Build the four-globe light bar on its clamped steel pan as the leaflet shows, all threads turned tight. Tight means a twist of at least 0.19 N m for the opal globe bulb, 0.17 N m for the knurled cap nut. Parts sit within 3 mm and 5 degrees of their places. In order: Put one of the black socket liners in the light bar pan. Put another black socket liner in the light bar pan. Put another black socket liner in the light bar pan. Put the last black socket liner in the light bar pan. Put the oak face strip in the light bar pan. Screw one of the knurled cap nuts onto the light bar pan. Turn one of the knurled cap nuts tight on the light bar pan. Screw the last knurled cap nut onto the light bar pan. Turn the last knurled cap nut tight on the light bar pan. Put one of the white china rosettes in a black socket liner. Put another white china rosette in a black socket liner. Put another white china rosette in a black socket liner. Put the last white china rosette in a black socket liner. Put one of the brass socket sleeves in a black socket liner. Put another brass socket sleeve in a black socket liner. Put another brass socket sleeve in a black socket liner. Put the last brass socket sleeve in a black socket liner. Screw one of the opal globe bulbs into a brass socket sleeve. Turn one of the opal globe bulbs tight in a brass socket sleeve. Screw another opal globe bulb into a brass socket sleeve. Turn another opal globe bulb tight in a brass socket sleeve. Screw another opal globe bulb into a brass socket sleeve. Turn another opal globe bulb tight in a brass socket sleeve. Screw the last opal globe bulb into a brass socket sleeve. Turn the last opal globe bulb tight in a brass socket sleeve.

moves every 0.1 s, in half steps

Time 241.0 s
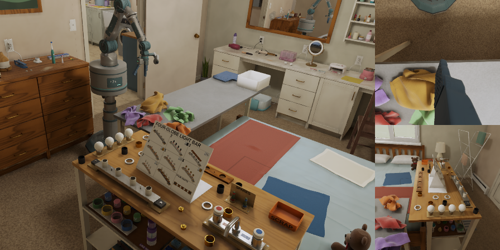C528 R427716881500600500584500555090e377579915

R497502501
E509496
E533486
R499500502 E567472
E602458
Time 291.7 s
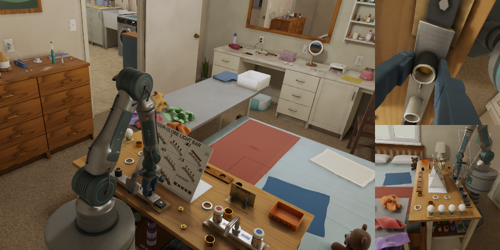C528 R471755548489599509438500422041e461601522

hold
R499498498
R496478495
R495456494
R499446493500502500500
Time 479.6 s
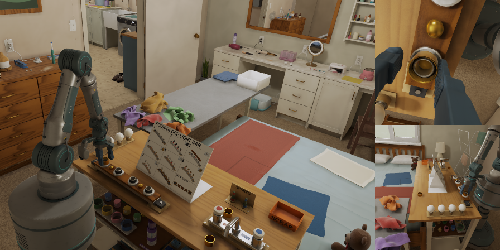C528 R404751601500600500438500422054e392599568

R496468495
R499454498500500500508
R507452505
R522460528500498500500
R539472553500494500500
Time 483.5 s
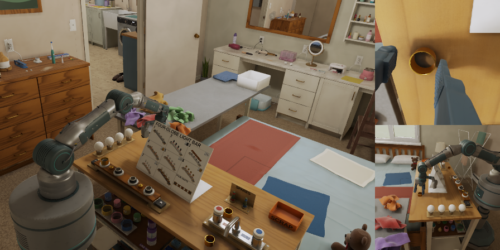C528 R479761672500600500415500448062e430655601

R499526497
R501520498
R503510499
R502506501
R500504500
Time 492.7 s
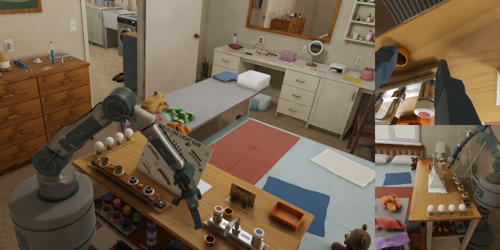C528 R533748504526596505485499599062e449617511

R587516434499554494500
R569518449499544494500
R550518464498532494500
R529516480498520496500
R511510491
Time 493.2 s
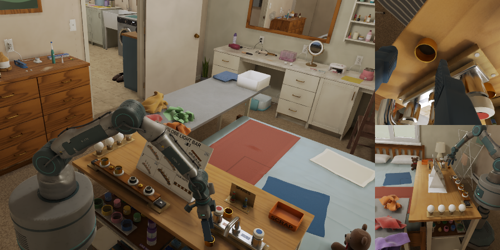C528 R547752493528596496515500599062e457628508

hold
hold
hold
hold
R498500502
hold
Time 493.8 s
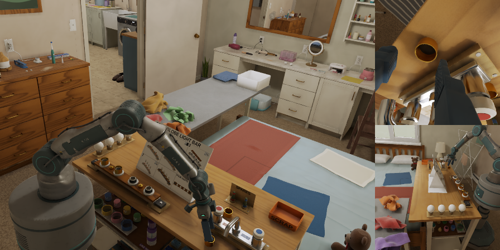C528 R547752494529596495515500599062e457628508

hold
hold
R498512498
R498524498
R498534498
R498532498
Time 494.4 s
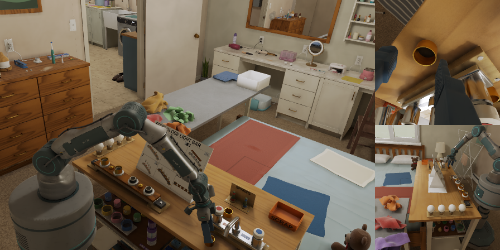C528 R547756493529596495515500599062e459631508

R498532498
R498530498
R498526498
R498516498
R497510496
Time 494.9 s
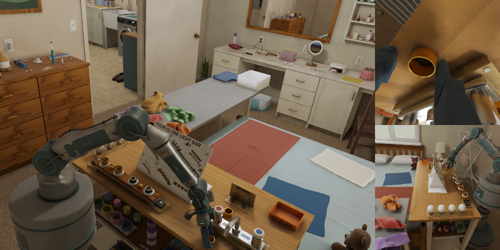C528 R547763493529596495515500599062e462635508

R497508496
hold
hold
R496498501502500500474
hold
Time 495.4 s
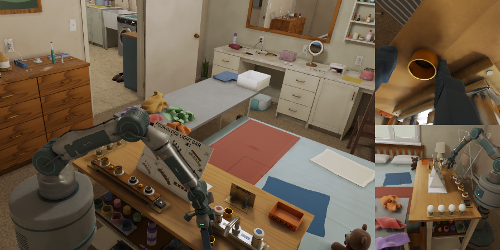C528 R547764493529596496515500599061e462635507

R498500498500500500500
hold
hold
hold
R494482503500500500492
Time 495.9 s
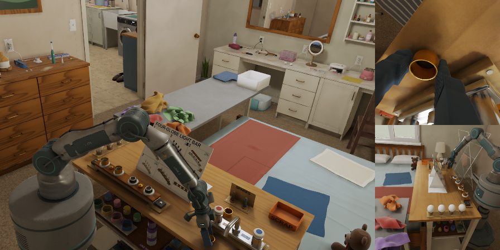C528 R547764493529596496515500599042e462635507

R487462508500502500500
R467452525500506500500
R446460545500510500500
R422466568500516500500
R406468581500520500500
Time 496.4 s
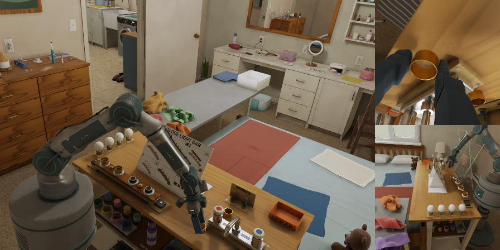C528 R535754503529595493524500597041e454623513

R397468589500522502500
R395466590501522502500
R396466590501522502500
R394466592501520502500
R394468591501520502500
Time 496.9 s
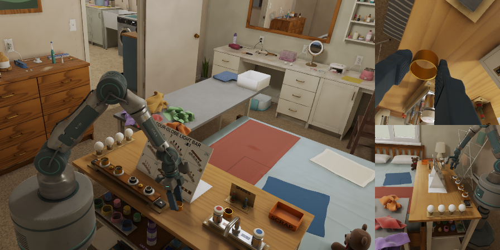C528 R510745526527595488541500591041e439608527

R395470589501522502500
R394470590501522502500
R395470589501522502500
R401472585501520502500
R410478575501518502500
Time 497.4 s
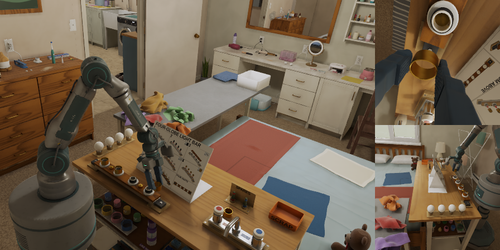C528 R485737548525595483557500582041e421598538

R431490559501514502500
R452502539501510502500
R476506521501506502500
hold
hold
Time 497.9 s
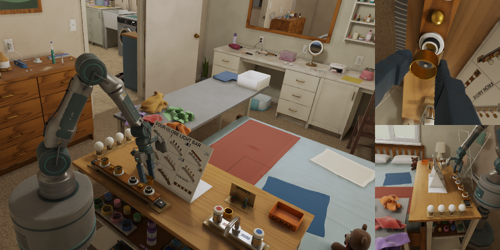C528 R477736555523596482563500578041e415596542

hold
hold
hold
R499502498
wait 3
R497514500
R496526501
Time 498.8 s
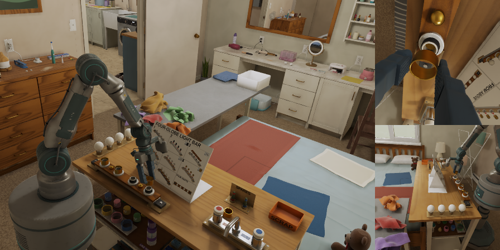C528 R477738555523596482563500578041e416596543

R496534501
R496530501
R497526500
R497520500
R499516498
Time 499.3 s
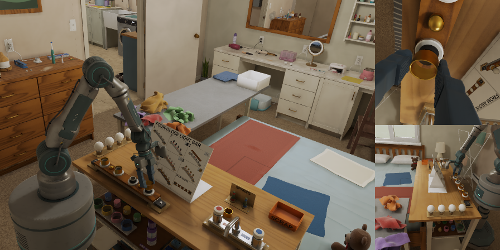C528 R477744556523596482563500578041e421600546

R497514500
R499514498
R497516500
R499516498
R497516500
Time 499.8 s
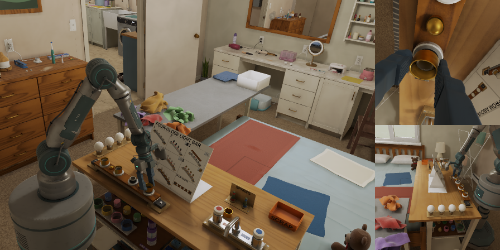C528 R477748556523596482563500578041e424602547

R497514500
R497512500
R499508498
R499506498
hold
hold
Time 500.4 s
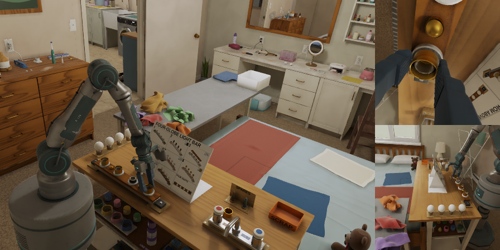C528 R477750556523596482562500578041e425603548

R499506498500500500513
hold
hold
hold
hold
hold
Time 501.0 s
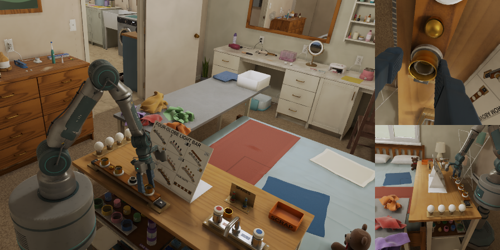C528 R477750556523596482562500578055e426603548

R497496500
R500478503
R502460503500498500508
R511454501500494500500
R520462497501486502500
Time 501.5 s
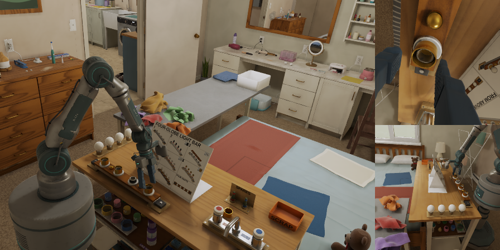C528 R478743556523596482560500580062e421600546

R543478490502470503500
R564494486502454503500
R576506482503444505500
R577510483503442505500
R577510482502442506500
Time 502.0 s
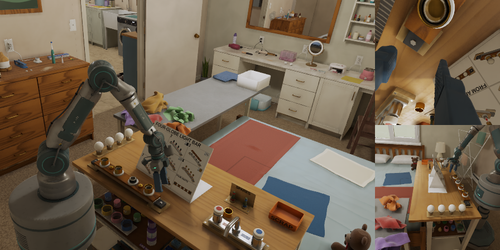C528 R493742553523597494528500596063e427601539

R576510482500442508500
R576508482500440510500
R583508479499436512500
R593510476496428512500
R600512476494422513500
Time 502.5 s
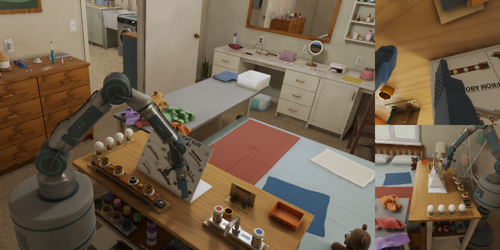C528 R517744547513599504467500594063e441611534

R600514476492422514500
R601514472490424513500
R605516470489424510500
R609516467488426508500
R613516465489430505500
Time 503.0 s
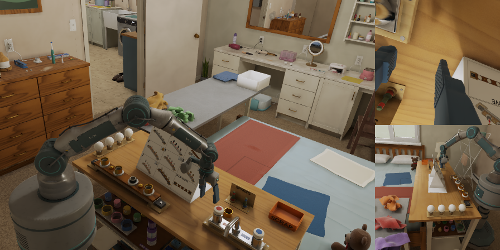C528 R544748540499600500416499554063e461633531

R609516463490436503500
R601514464491442500500
R581516470493456499500
R558520478495470497500
R532516487497482497500
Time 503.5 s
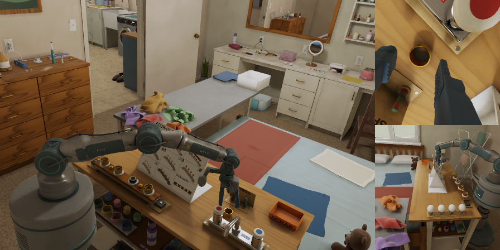C528 R565753532498600494401499517063e474662529

R513508496
R502500500
hold
hold
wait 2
R496498501
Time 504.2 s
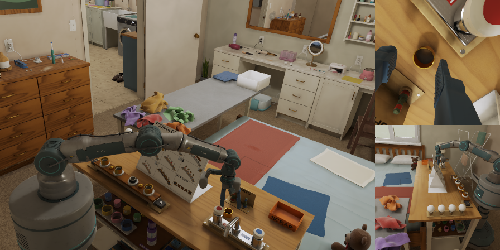C528 R566753532499600494401500515063e475665529

R494498501
hold
hold
R498502498
R498512498
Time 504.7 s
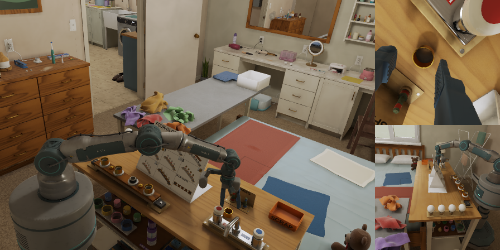C528 R566753532499600494401500515063e474664529

R500524498
R500532498
R500532498
R498532498
R498530500
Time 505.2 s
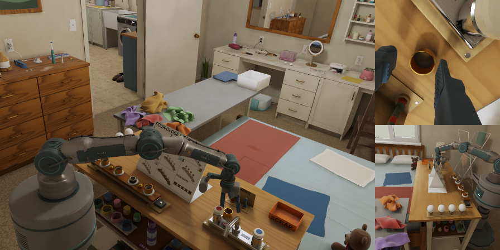C528 R566760532499600494401500515063e476670529

R498526500
R498520500
R500510500
R500506498
hold
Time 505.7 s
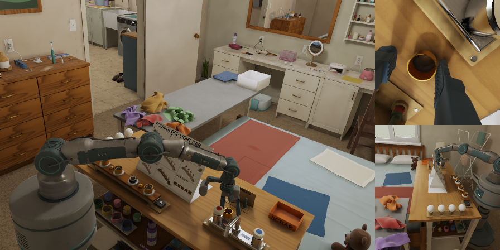C528 R567764532499600494401500515063e476674529

hold
hold
R498500500500500500474
hold
hold
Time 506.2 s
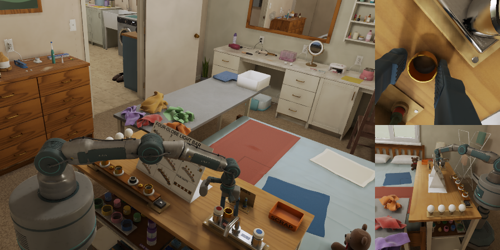C528 R567765531499600494401500515049e476675529

R496498501
hold
hold
R496500499500500498492
hold
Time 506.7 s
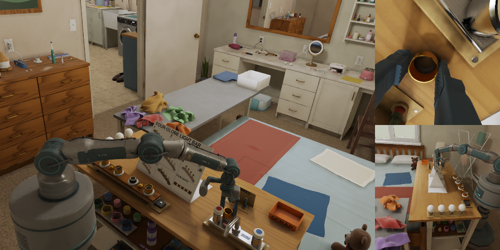C528 R567765531499600493401500515042e476674529

hold
hold
R494480501
R488460502500498500500
R469448509500494500500
R441452515500488500500
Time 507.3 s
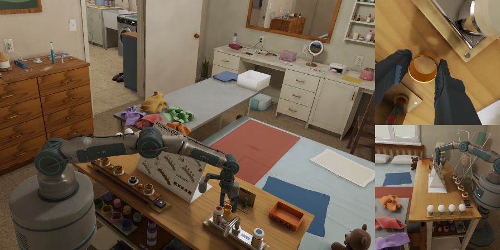C528 R565759532499600493401500513042e475665530

R412454524500482500500
R390458526500478502500
R378464527498476502500
R373470526498474502500
R372472526500474502500
